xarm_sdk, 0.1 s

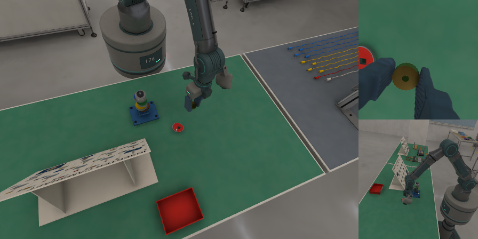R 560 -37 83, -2 -1 -100, 3 100 -1, 33. Base. Camera 828 -401 746, -33 34 -88, 62 78 7
arm.set_servo_cartesian([560.1, -36.6, 83.3, -179.6, -1.1, 178.4])
arm.set_gripper_position(308)
base.move(0.0, 0.0, 0.0)

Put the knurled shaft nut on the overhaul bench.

arm.set_servo_cartesian([573.6, -17.7, 45.4, -179.9, -0.2, 163.3])
arm.set_gripper_position(220)
base.move(0.2, 0.0, 0.0)
